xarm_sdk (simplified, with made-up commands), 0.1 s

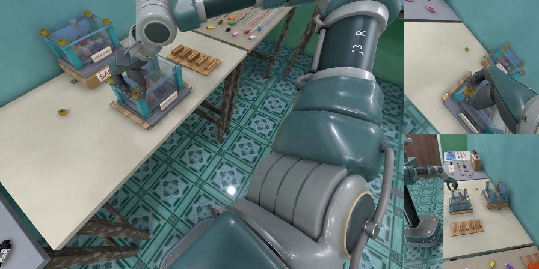R 497 -143 119, 0 0 -100, 85 52 0, 19, tips 15 29 124, 24 63 125, 6 63 125, -10 43 57, -22 41 52. Base. Head -41 57. Camera 105 -50 454, 41 -36 -84, -65 -76 0
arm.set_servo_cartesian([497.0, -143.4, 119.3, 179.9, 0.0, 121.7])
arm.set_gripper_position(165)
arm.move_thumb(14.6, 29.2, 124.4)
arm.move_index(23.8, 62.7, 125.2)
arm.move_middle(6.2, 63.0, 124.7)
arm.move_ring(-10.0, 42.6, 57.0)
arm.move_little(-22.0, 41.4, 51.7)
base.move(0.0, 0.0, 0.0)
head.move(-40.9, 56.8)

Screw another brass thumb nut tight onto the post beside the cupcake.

arm.set_servo_cartesian([498.3, -143.7, 119.9, 179.9, 0.0, 103.0])
arm.set_gripper_position(33)
arm.move_thumb(16.0, 34.4, 123.4)
arm.move_index(23.5, 60.1, 124.2)
arm.move_middle(6.1, 60.5, 124.1)
arm.move_ring(-10.0, 41.6, 57.8)
arm.move_little(-21.3, 41.3, 52.1)
